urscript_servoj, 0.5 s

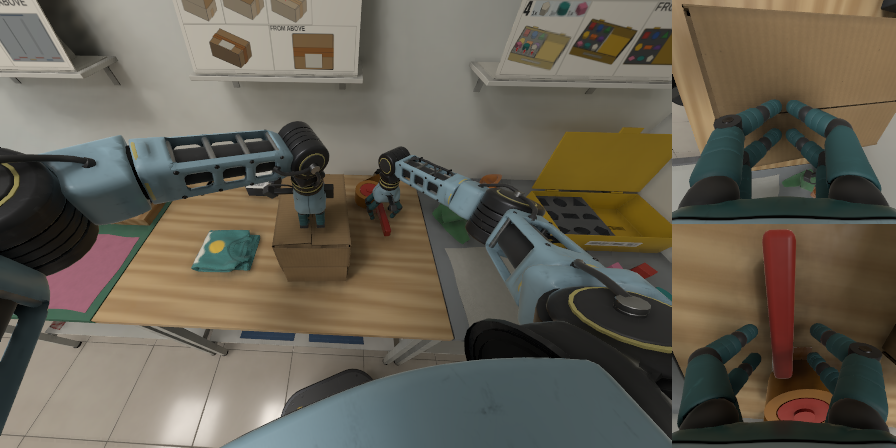R joints 57 41 -65 58 67 -77 -62, 569 -361 35, 4 -1 -100, 25 97 0, 54, tips 18 -35 131, 19 35 131, -19 35 131, -19 -35 131. L joints 103 -2 -106 78 -84 71 62, 480 -99 214, 20 -7 -98, 93 -30 21, 4, tips 18 10 131, 19 -10 131, -19 -10 131, -19 10 131. Torso joints 766. Base. Head -20 52. Camera 125 -28 639, 58 -21 -79, -34 -94 0
servoj([1.0009, 0.7232, -1.1325, 1.0061, 1.1744, -1.3457, -1.0842]) # right
rq_move(133) # right
set_thumb([0.018, -0.035, 0.131]) # right
set_index([0.019, 0.035, 0.131]) # right
set_middle([-0.019, 0.035, 0.131]) # right
set_ring([-0.019, -0.035, 0.131]) # right
servoj([1.8049, -0.0308, -1.8472, 1.3690, -1.4683, 1.2398, 1.0739]) # left
rq_move(246) # left
set_thumb([0.018, 0.010, 0.131]) # left
set_index([0.019, -0.010, 0.131]) # left
set_middle([-0.019, -0.010, 0.131]) # left
set_ring([-0.019, 0.010, 0.131]) # left
set_torso([0.766])
set_base([0.000, 0.000, 0.0000])
set_head([-0.3491, 0.9001])

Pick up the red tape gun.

servoj([0.9894, 0.7074, -1.1343, 0.9803, 1.1689, -1.3249, -1.0926]) # right
rq_move(132) # right
servoj([1.8025, -0.0323, -1.8496, 1.3660, -1.4696, 1.2384, 1.0734]) # left
rq_move(238) # left
set_index([0.019, -0.014, 0.132]) # left
set_middle([-0.019, -0.011, 0.132]) # left
set_ring([-0.019, 0.010, 0.132]) # left
set_base([0.000, 0.000, 0.0006])
